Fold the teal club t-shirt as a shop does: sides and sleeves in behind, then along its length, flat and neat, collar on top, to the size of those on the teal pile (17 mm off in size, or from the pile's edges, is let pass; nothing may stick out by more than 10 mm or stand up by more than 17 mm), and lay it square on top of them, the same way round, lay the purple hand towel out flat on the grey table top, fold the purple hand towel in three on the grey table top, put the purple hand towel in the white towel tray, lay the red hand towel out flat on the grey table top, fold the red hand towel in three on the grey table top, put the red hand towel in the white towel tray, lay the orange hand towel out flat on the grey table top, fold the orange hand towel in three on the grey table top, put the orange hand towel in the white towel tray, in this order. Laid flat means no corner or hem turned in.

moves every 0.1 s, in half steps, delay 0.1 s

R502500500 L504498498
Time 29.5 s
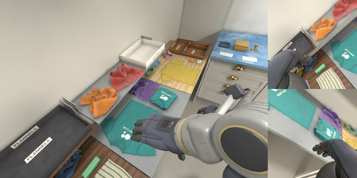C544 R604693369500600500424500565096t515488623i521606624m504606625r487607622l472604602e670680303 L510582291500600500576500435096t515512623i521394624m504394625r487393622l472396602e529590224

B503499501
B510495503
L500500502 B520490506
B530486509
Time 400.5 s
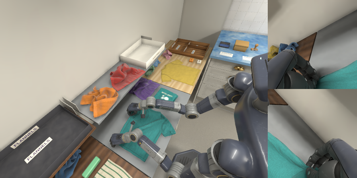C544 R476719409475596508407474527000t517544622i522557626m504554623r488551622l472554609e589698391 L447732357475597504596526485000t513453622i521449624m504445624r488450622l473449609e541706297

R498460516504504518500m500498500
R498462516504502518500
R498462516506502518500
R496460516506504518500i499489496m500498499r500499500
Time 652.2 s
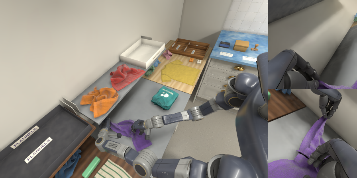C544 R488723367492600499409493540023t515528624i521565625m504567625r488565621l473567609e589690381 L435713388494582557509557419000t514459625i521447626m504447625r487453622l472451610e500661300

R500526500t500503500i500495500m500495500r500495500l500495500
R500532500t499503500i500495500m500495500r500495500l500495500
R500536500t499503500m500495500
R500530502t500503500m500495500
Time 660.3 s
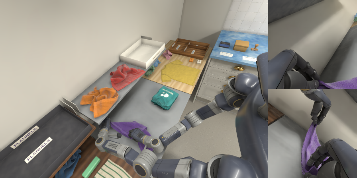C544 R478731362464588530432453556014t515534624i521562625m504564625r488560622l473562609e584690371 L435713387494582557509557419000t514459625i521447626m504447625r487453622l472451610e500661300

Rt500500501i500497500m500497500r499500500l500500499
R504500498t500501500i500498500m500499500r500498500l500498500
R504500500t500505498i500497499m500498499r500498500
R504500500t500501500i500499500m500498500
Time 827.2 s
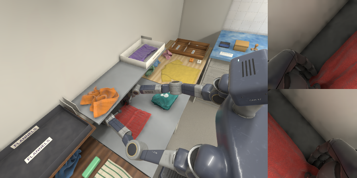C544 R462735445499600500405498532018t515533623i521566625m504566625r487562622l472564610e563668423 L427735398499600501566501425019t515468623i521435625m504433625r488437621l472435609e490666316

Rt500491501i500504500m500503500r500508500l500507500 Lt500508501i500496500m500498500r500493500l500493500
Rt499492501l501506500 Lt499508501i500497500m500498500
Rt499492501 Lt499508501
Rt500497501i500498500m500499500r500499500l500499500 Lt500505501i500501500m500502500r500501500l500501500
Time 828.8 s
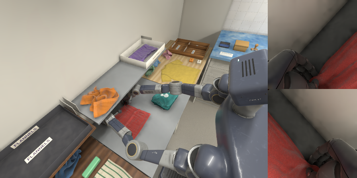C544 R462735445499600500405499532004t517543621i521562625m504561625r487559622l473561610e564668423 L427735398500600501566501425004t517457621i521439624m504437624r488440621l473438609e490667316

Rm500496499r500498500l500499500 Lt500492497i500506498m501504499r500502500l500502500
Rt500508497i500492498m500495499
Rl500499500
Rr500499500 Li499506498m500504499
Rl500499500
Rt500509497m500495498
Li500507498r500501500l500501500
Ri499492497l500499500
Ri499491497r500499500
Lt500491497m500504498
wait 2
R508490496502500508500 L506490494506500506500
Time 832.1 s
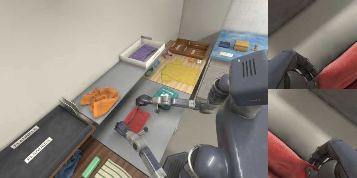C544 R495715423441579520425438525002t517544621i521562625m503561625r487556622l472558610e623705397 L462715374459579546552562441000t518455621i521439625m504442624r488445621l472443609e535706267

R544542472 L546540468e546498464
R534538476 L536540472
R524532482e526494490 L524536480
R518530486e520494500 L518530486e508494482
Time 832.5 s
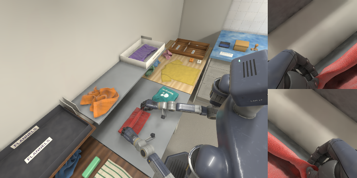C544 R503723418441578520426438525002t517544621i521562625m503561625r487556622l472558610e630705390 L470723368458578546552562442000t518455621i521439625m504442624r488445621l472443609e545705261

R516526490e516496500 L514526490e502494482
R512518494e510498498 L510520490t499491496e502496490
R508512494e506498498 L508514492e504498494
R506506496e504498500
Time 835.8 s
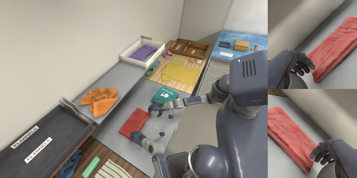C544 R523722405476597508408475531055t515512624i521582626m504582625r487582622l472585609e634692415 L490722355482596520564526428056t515489624i521418625m504418625r487417621l473415609e523694249

R480508500 L492508520498502498500
R462518500500500498500 L482518536496500498500m500501500l500501500
R456522500498500494500 L480522540496500498500
R462520500i500499500m500499500l500499500 L484520536498500496500t500498500i500501500r500501500
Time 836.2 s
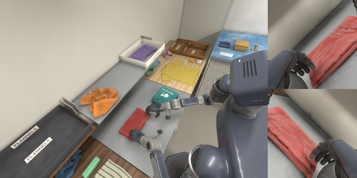C544 R516725405478597507408477531055t515512624i521582626m504582625r487582622l472585609e626696414 L486725362484597517564523427056t515489624i521418625m504418625r487417621l473416609e521697256

R470518502500500496500 L486518528498500496500t500499500
R478518504500500496500t500501500r500499500 L488516520498500498500
R484518504 L488518512
R490518504t500502500 L490520508t500499500l500501500
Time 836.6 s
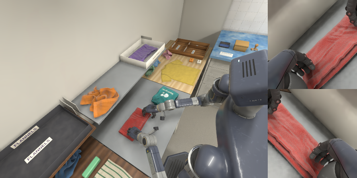C544 R510730406481598507407480531054t515512624i521581626m504581626r487582622l472584610e620697413 L483730367487598516565521427054t515488624i521419625m504419625r488418621l473416609e519698262

R492518506t500501500 L492520504i500501500m500501500
R494518504t500501500i500499500m500499500l500499500 L494518504m500501500r500501500
R496514502 L496514502
R496510502t500502500i500497500m500497500r500497500l500498500 L496508502r500504500l500503500
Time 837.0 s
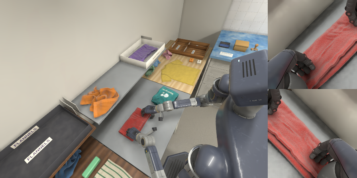C544 R509733407481598507407479531053t515513624i521581626m504581626r487581622l472583610e619698413 L482733368486598516565521427053t515487624i521419625m504419625r488419621l473417609e519699263

R498508502500500502500t501506500m500499500r500494500l500495500 L496508502500500502500t500494500i500503500m500501500r500506500l500506500
R498508504502500504500t501512499i500495499m500497499r500494500l500495500 L496508502502500504500t500489499i500506500m500503500
R498508504502500504500t502518498i500492499m500496499r500496500l500496500 L498508500504500504500t501482498i500508499m500504499
R498506502502500504500t501514498m500495499r500497500l500496500 L498508500504500504500i500507499m500505499r500503500l500503500
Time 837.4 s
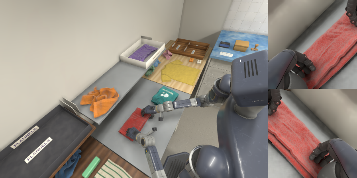C544 R508734407479597507407478531038t515523623i521575625m504577625r487575622l472578610e620698412 L481734368485597517565523427039t516477623i521425625m504422625r488424621l473423609e520699263

R500504500502500506500t501513497i499492499m500494499r500495500l500495500 L500504500504500504500t501486497i500509498m500507499r500505500l500505500
R502500500502500506500t500510498i499492499m500493500r500494500l500494500 L500500498504500504500t500490498i500509499m500507500r500506500l500506500
R504498500502500504500t500507499r500495500 L502498498504500504500m500506499r500505500l500505500
R502500500502500504500t500505499i500493499m500494499r500496500l500496500 L502500498504500504500i500506500m500505500r500505500l500504500
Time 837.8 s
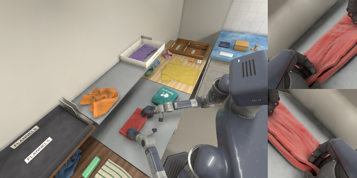C544 R508734408475597508408474530018t517536621i520568624m504571625r487569622l472571610e622699411 L481734368482596520564526428018t517464621i521433624m504429624r488430621l473429609e522700262

R502502502502502506500t500502500m500495499r500496500l501496500 L500502498504500504500t499498500m500505500r500505500l500504500
R502502502502502508500i500496500m500496500r500496500l501496500 L498502498506500504500t499499500l500504500
R502502502502500508500t499500501 L498500498506498506500r500504500l500504500
R502502502504500508500t499503500i500496500m500497500r500497500l500497500 L498502498506498506500t499498500i499503500m500503500l500503500
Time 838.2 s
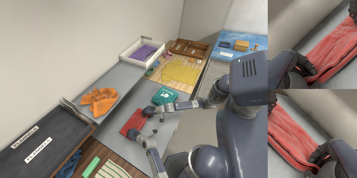C544 R507734408470595510410468530015t517536622i521565625m504567625r487565622l473567610e624700408 L481734368479595524563532429016t517465622i521436624m504433625r488435622l473434609e525701261

R500502502504500508500t499505499i500494499m500496499r500497500 L498502498506500506500t499496499i499504499m500503499r500503500l500502500
R500502502502500508500t500507498i500493498m500495499r500497500l500497500 L498502498506500506500t500494499i500505499m500504499l500502500
R502504502502500508500t500508497i500493498m500495499r500497500 L498502498506500506500t500490497i500507498m500505499r500503500
R502504502504500506500t500507498l500498500 L500502498506500506500
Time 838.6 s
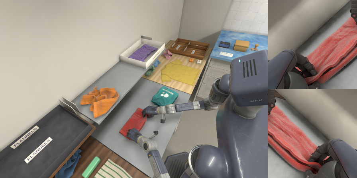C544 R507734408464592512412462529011t517538622i521563624m504565624r487562622l473564610e627700406 L480734369475592529561538431011t517462622i521437624m504435624r488438622l473436609e528701259

R502502502502500504500t499505499 L500502498m500504499r500502500l500502500
Rt499503499i500495499 Lt499495499r500502500
Rt499502500r500498500l500499500 Lt499498500i500504500m500502500
Rt499504499 Lt499496499i500505499m500503500
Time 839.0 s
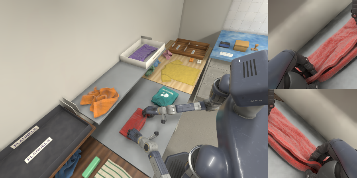C544 R507734408462592512413460529010t517538622i521563625m504564624r487561622l473562610e627701405 L480734369473592530561540431009t518461622i521438624m504437624r487439622l472438609e529702259

Rt500509497i499492498m500496499 Lt499491497i500508498m500504499r500502499l500501500
Rt500510497l500499500 Lt499490497i500509498m500505499r500503499l500502500
Ri499492498m500495499
Rt500510497i500491498r500498499 Lt499491497
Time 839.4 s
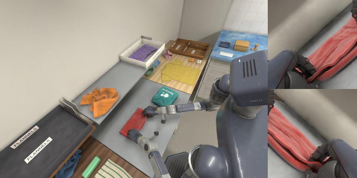C544 R507734408462592512413460529009t517539622i521563625m504563625r487559622l473561610e627701405 L480734369473592530561540431006t518460622i521439625m504438625r487441621l472440609e529702259

Rl500499500 Lt499490496i499509497m500505498r500503500l500502500
Rt500511496i500490497m500495498l500498500 Lt499489496
Rm500494498r500498500 Lm500505498
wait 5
R500498502 L498496498
R500494502502502500500 L498492500502498502500
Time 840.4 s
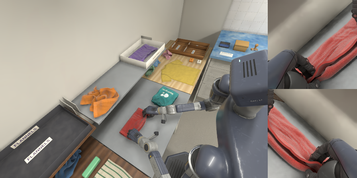C544 R507733408462592512413460529008t517539622i521562625m504562625r487558622l472559610e627701405 L480734369473592530561540431006t518460622i521439625m504439625r487443622l472442609e529702259

R498490502502502502500 L498488500
R498484504t500512496 L498484500502500502500m500505499
R498480504500500502500r500499500 L496480502
R496480504502500504500l500499500 L496480502502500502500i500510497r500501500
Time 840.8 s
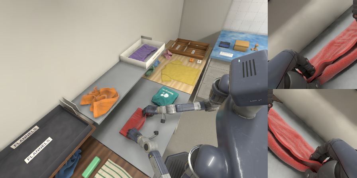C544 R506731409461591513414459529007t517539623i521562625m504562625r487557622l472559610e627701405 L479731369472591531560542432005t518460622i521439625m504440625r487443622l472442609e529702259

R496480504i499490497 L494478502t499489496l500501500
R496476504 L494476502502500502500r500501500
R494474504500500504500 L492476504504500502500t499488496m501505498r500502500
R492474506t500512495m501495498r500499500 L492474506504500502500i499510497l500501500
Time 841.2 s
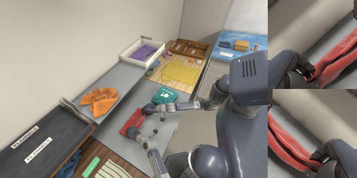C544 R504726410459590514415457529007t517539623i521562625m504562625r487557622l472558609e626701406 L477726370471590533560544433005t518459622i521440625m504440625r487444622l472443609e527701260

R490470506502500504500 L490470506502500502500
R492470506 L490470506502500504500
R496482504 L496482504t499488495i500511496m500505498l500501500
L500494500
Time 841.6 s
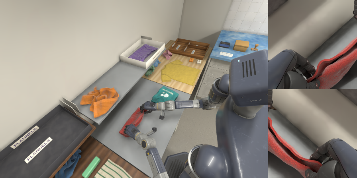C544 R502721411457589514415455528007t517540623i521562625m504562625r487556622l472558609e623700408 L475721372470589534559546433004t518459623i521440626m504440625r487445622l472444609e525701261

R502498500
hold
R502496500500500502500 L500496498
R498480502502500504500 L498480500502500502500
R496462504504500508500 L496462502506500504500
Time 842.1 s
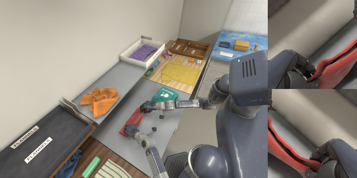C544 R502719411456589515416454528007t517540622i521562625m504562625r487556622l472558609e623700408 L475719372469589535559546434004t519459623i522440625m504440625r487445622l472444609e524701262

R496452504504500510500 L496452502508500506500
R498450502502500510500 L496450500508500508500e488494500
R502450500502500508500 L500450498506500508500
R504448498504500508500e498492512 L502448498506500506500
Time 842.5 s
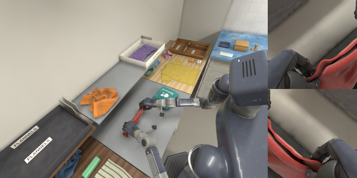C544 R501708412450585517419448527007t517540622i521562625m504562625r487556622l472558609e623699409 L474708373465585539556553436004t519459622i522440625m504440625r487445622l472444609e522700261

R508446496504500510500e502494508 L506448494508500506500m500506498
R512446494504500512500m500494498e508500498 L510446492510500508500
R518446490504500514500e514502492 L516444488512500510500
R522444486504500514500 L522444484512500510500r500501500
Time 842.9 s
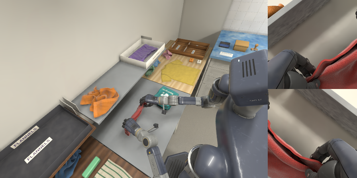C544 R503696411443580519424440525007t517540622i521562625m504562625r487556622l472558609e624699409 L476696372460580545553560440004t519459622i522440625m504441626r487445622l472444609e523700260

R522444484504500514500 L524444484510500510500
R522442486506500514500 L522442484510500510500
R520442488504500512500 L518442486508500508500
R518442488504500510500 L516442488508500506500
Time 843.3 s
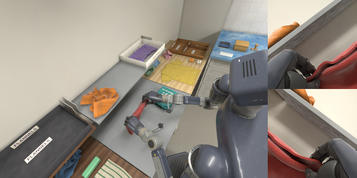C544 R507683408435573521430432523006t517540622i521562625m504562625r487556622l472558609e627699408 L480683369455574551549568445004t519459622i522440625m504441626r487446622l472444609e526700259

R518440488504500508500 L516440488508500506500
R518438488502500508500 L518440488506500506500
R516438490502500508500 L518438488506500506500
R516438490504500510500 L516438490508500506500e474494514
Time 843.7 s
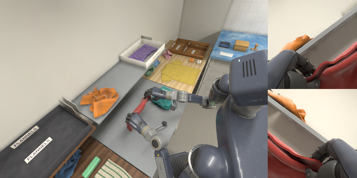C544 R510670406431569523435428522006t517540622i521562625m504562625r487556622l472558609e624699410 L483670366452569554545573448004t519459622i522440625m504441626r487446622l472444609e523700261

R516438490504500510500e476492522 L514438490508498506500e468490516
R516442490502500508500e474488528 L514440490506498506500e466490518
R510462494502500506500 L510462494504500504500
hold
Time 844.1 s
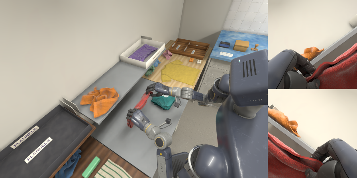C544 R513658404427564524439423520006t517541622i521562625m504562625r487556622l472558609e619697414 L486658365449565557543576452003t519459622i522440625m504441626r487446622l472444609e516698264

R502498498 L502498498
hold
hold
hold
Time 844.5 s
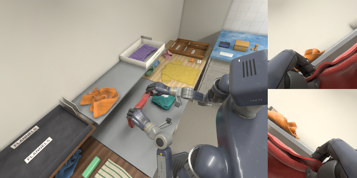C544 R513658404427564524439423520006t517541622i520562625m504562625r487556622l472558609e619697414 L486658365449564557543577452003t519459622i522440625m504441626r487446622l472444609e516698264

hold
hold
hold
hold
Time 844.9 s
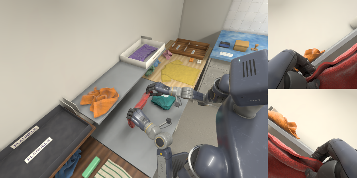C544 R513658404427564524439423520006t517541622i520562625m504562625r487556622l472558609e619697414 L486658365449564557543577452003t519459622i522440625m504441626r487446622l472444609e516698264

hold
hold
hold
hold
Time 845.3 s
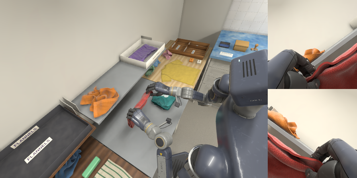C544 R513658404427564524439423520006t517541622i520562625m504562625r487556622l472558609e619697414 L486658365449564557543577452003t519459622i522440625m504441626r487446622l472444609e516698264

hold
hold
R502494498 L502494498
R502484498e498486502 L502484498e500486500
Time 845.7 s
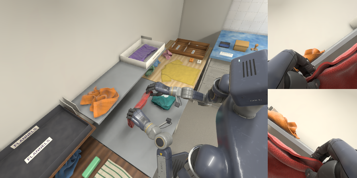C544 R513657404427564524439423520006t517541622i520562625m504562625r487556622l472558609e619697414 L486657365449564557543576452003t519459622i522440625m504441626r487446622l472444609e516698264

R502474500e502472498 L502474498e504474498
R502464500e502464498 L502464498e506464498
R502456498e496460502 L502456498e498460502
R502448498e490454510 L502448498e488454506
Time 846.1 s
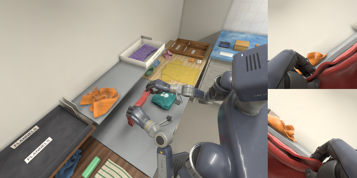C544 R513650404427564524439423520006t517541622i520562625m504562625r487556622l472558609e618689415 L486650365449564557543577452003t519459622i522440625m504441626r487446622l472444609e516690265

R502448500e490454510 L502448498e486452506
R502454500e496458504 L502454500e494456502
R504458498e500460500 L502458500e502460500
R504458498e500460498 L502458498e502460500
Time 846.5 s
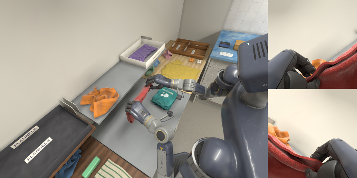C544 R513640404427564524439423520006t517541622i520562625m504562625r487556622l472558609e617680416 L486640365449564557543577452003t519459622i522440625m504441626r487446622l472444609e514680265

R502460498e502462496 L502462498e504460498
R502460498e500460498 L502460498e502460498
R502458500e498458502 L502458498e498460500
R502458500e500460502 L502458498e500460500
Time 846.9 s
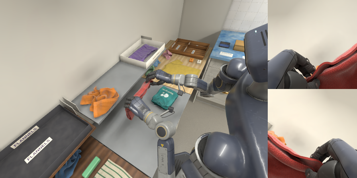C544 R513631404427564524439423520006t517541622i520562625m504562625r487556622l472558609e617671416 L486631365449564557543577452003t519459622i522440625m504441626r487446622l472444609e514671265

R502462500e502462498 L502462498e504462498
R502460498e500462498 L502460498e500460500
R502460498e500462498 L502460498e502460500
R502460498e502460500 L502460498e502460500
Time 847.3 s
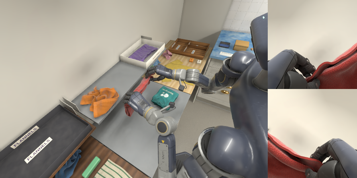C544 R512622404427564524439423520006t517541622i520562625m504562625r487556622l472558609e617662416 L486622365449564557543577452003t519459622i522440625m504441626r487446622l472444609e514663265

R502460500e500460500 L502460498e502460500
R504460500e500460500 L502460498e500460500
R504458498e498460500 L502458498e498460502
R502458498e498460500 L502458498e500460500
